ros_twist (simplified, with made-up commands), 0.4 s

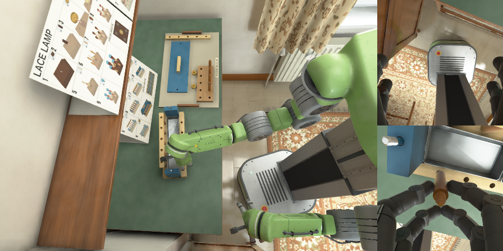R 556 -205 117, 0 0 -100, 3 -100 0, 14, tips 18 -14 147, 18 16 147, -18 8 147, -18 -6 146. L 373 119 178, 0 0 -100, 0 -100 0, 126, tips 18 74 147, 18 -74 147, -18 -74 147, -18 74 147. Base. Camera 513 39 1213, -2 -34 -94, -96 27 -8

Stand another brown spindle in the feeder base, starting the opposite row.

right_twist: {linear: {x: -0.006, y: 0.004, z: -0.021}, angular: {x: -0.02, y: 0.00, z: 0.00}}
right_gripper: {position: 0.010}
right_thumb: {thumb_x: 0.000, thumb_y: 0.000, thumb_z: 0.000}
right_index: {index_x: 0.000, index_y: 0.000, index_z: 0.000}
right_middle: {middle_x: 0.000, middle_y: 0.000, middle_z: 0.000}
right_ring: {ring_x: 0.000, ring_y: 0.000, ring_z: 0.000}
left_twist: {linear: {x: 0.000, y: 0.000, z: 0.000}, angular: {x: 0.00, y: 0.00, z: 0.00}}
left_gripper: {position: 0.126}
left_thumb: {thumb_x: 0.000, thumb_y: 0.000, thumb_z: 0.000}
left_index: {index_x: 0.000, index_y: 0.000, index_z: 0.000}
left_middle: {middle_x: 0.000, middle_y: 0.000, middle_z: 0.000}
left_ring: {ring_x: 0.000, ring_y: 0.000, ring_z: 0.000}
cmd_vel: {linear: {x: 0.000, y: 0.000}, angular: {z: 0.000}}
